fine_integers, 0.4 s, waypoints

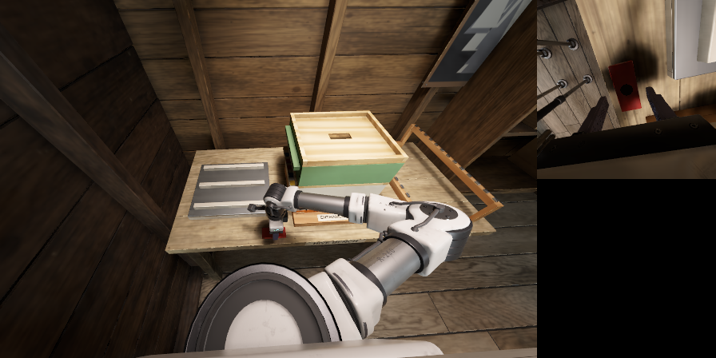R 568 -46 56, 0 0 -100, 100 0 0, 66. Base. Camera 248 -4 732, 65 -4 -76, -5 -100 0
56835,-4567,5595,22145,22245,29,6618,0,0,0

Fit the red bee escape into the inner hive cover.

56997,-4325,2121,22149,22246,21,6618,-1,-23,0
